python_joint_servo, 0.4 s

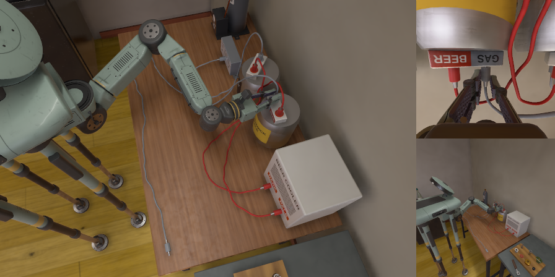R joints -17 107 93 116 -20 -88 80, 792 -329 239, 98 -15 -12, 15 99 0, 18. Torso joints 560. Base. Camera 279 -676 1100, 24 36 -90, 82 -57 -1
arm.servo_j([-0.290, 1.859, 1.621, 2.024, -0.356, -1.535, 1.402])
arm.gripper.move(0.018)
torso.move(0.560)
base.move(0.000, 0.000, 0.000)

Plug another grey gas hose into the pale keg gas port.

arm.servo_j([-0.281, 1.844, 1.638, 2.012, -0.382, -1.532, 1.409])
arm.gripper.move(0.010)
torso.move(0.559)
base.move(0.000, 0.000, 0.001)
